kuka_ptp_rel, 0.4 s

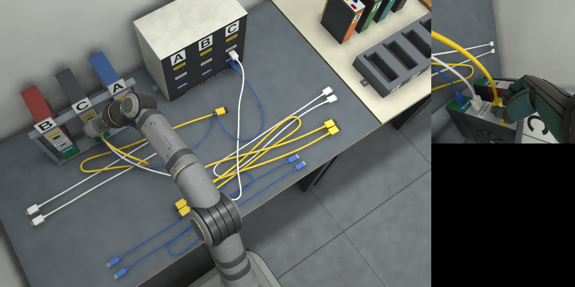R joints 14 37 17 62 38 55 -122, 653 78 152, 62 2 -78, -3 100 1, 6, tips 17 27 103, 14 53 105, 6 38 53. Torso joints 443. Base. Camera 93 60 1127, 32 -21 -92, -55 -83 0

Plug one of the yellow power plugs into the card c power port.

PTP_REL {A1 -0.24, A2 0.26, A3 -0.19, A4 -1.28, A5 -0.36, A6 0.76, A7 0.75}
GRIP(0.0)
